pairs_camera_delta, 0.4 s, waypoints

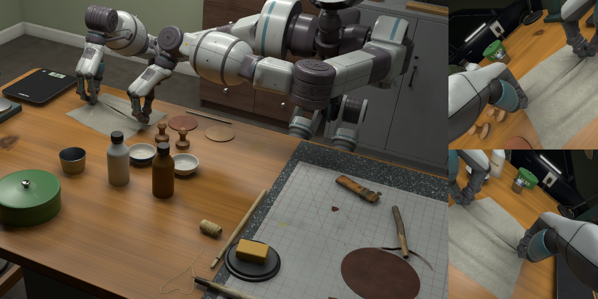R -429 -174 1860, -6 83 55, -35 50 -79, 0, tips 21 50 154, 31 63 155, 5 64 155. L -252 -103 1773, -5 83 55, 66 -38 64, 0, tips 18 -52 153, 26 -64 155, 6 -62 153. Camera 1840, 6 -84 -54

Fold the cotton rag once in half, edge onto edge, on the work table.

R: position x=+2 y=-14 z=-8 rotation rx=-1.4 ry=-0.2 rz=+0.1 thumb thumb_x=+4 thumb_y=+26 thumb_z=-11 index index_x=-2 index_y=-15 index_z=-6 middle middle_x=+1 middle_y=-9 middle_z=-4 | L: position x=+2 y=-14 z=-8 rotation rx=-0.8 ry=-0.3 rz=+0.4 thumb thumb_x=+3 thumb_y=+0 thumb_z=+0 index index_x=+4 index_y=+1 index_z=+0 middle middle_x=+0 middle_y=-3 middle_z=+1
